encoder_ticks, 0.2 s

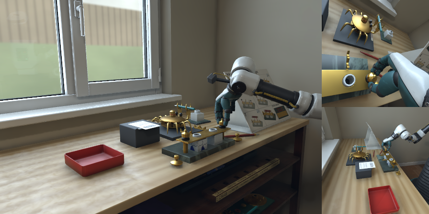R joints 14 30 101 -1 -92 59, 463 -469 89, 1 1 -100, 50 -87 0, 24, tips 15 27 124, 24 65 125, 7 66 125, -10 40 66, -21 39 60. Torso joints 318. Base. Camera 384 495 317, 32 -93 -18, -95 -32 -2
2209,2390,3199,2032,997,2725,24,15,27,124,24,65,125,7,66,125,-10,40,66,-21,39,60,318,0,0,2048

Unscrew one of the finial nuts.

2311,2296,3079,1860,874,2889,18,15,29,124,24,62,125,7,63,125,-10,40,66,-21,39,60,318,0,0,2048
